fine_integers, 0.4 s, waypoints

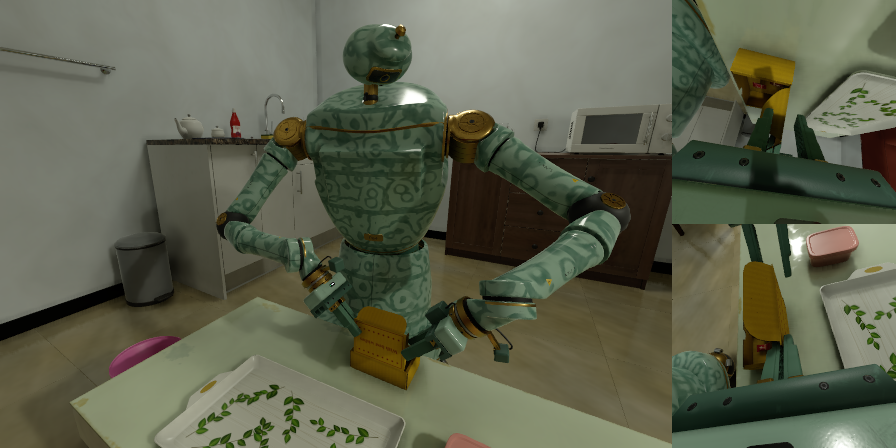R 484 37 104, 12 71 -70, 99 -16 0, 2. L 509 159 103, -15 -69 -71, 98 -22 0, 30. Base. Camera 1045 196 495, -91 -33 -26, -34 94 -1
48445,3739,10377,-19121,-16237,-8038,238,50892,15941,10343,19764,15848,-8079,3029,0,0,0

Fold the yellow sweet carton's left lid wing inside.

48411,3809,10369,-19151,-16191,-8059,5,50621,13993,10378,20169,15466,-8272,3026,-13,-1,1
